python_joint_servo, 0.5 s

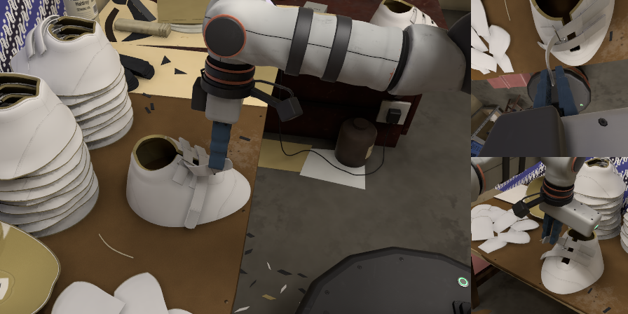R joints 2 -10 94 3 -91 -1, 389 -133 125, 9 22 -97, 2 -98 -22, 12. Torso joints 600. Camera 297 289 571, 11 -69 -72, -99 -16 1
arm.servo_j([0.033, -0.168, 1.645, 0.049, -1.588, -0.014])
arm.gripper.move(0.012)
torso.move(0.600)

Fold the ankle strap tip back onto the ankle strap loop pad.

arm.servo_j([-0.130, -0.164, 1.843, 0.029, -1.423, -0.135])
arm.gripper.move(0.016)
